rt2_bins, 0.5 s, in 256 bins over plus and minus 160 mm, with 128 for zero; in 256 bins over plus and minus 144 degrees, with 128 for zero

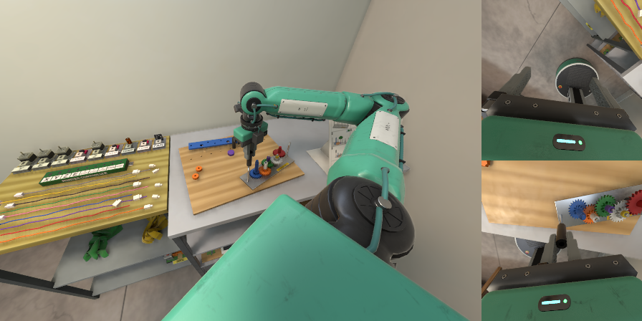R 394 -399 181, 0 0 -100, -12 -99 0, 17. L 533 299 267, 0 0 -100, 0 -100 0, 110. Base. Head -46 44. Camera 110 -59 577, 50 -51 -70, -72 -70 0

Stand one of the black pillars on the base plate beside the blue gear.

0 127 128 124 128 128 128 255 128 128 128 128 128 128 0 128 128 128 128 128
